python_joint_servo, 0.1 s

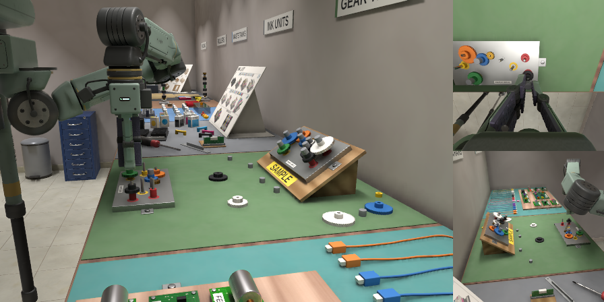R joints -16 107 70 122 64 97 70, 468 -281 920, -1 0 -100, -1 -100 0, 11. Torso joints 568. Base. Camera 505 -1003 1102, 21 95 -23, 98 -21 0
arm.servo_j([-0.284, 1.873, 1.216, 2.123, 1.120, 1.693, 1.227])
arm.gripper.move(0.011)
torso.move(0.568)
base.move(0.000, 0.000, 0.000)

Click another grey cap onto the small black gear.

arm.servo_j([-0.285, 1.864, 1.232, 2.135, 1.135, 1.682, 1.224])
arm.gripper.move(0.000)
